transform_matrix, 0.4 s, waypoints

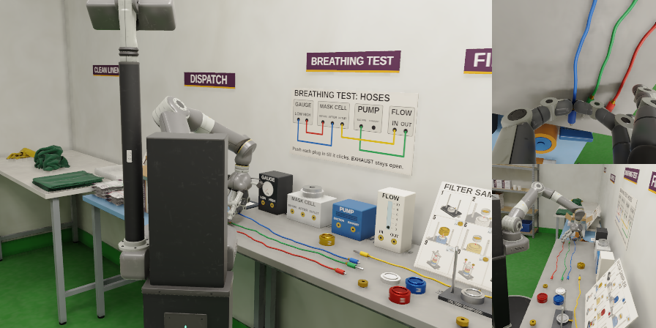R 613 -73 39, -4 9 -99, -89 45 8, 1, tips 0 -15 157, 30 108 169, 0 10 159, -30 108 169. Base. Camera -1254 -210 616, 98 5 -19, 6 -100 1
matrix: -0.456 -0.889 -0.043 0.613 -0.888 0.451 0.091 -0.073 -0.062 0.079 -0.995 0.039; gripper: 0.001; thumb: 0.000 -0.015 0.157; index: 0.030 0.108 0.169; middle: 0.000 0.010 0.159; ring: -0.030 0.108 0.169
base: 0.000 0.000 0.000

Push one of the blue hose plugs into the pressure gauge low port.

matrix: -0.637 -0.768 0.063 0.638 -0.760 0.640 0.111 -0.049 -0.126 0.023 -0.992 0.109; gripper: 0.000; thumb: 0.000 -0.012 0.156; index: 0.030 0.101 0.173; middle: 0.000 0.005 0.157; ring: -0.030 0.101 0.173
